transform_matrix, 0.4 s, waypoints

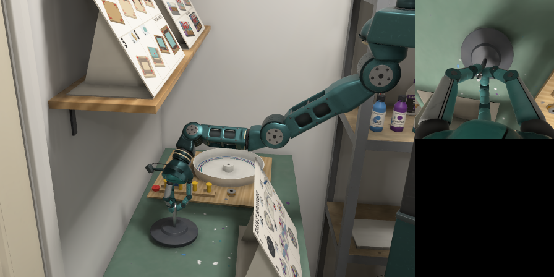R 543 362 104, -1 16 -99, 13 -98 -16, 2, tips 0 -15 154, 2 1 148, -9 5 151. Base. Camera -346 1258 869, 59 -71 -39, -76 -65 1
matrix: 0.992 0.128 -0.012 0.543 0.128 -0.979 0.159 0.362 0.008 -0.159 -0.987 0.104; gripper: 0.002; thumb: 0.000 -0.015 0.154; index: 0.002 0.001 0.148; middle: -0.009 0.005 0.151
base: 0.000 0.000 0.000

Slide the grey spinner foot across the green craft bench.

matrix: 0.944 0.326 -0.055 0.519 0.331 -0.931 0.154 0.351 -0.001 -0.164 -0.986 0.111; gripper: 0.023; thumb: 0.000 0.014 0.135; index: -0.019 -0.011 0.128; middle: 0.020 -0.012 0.127
base: 0.000 0.000 0.001
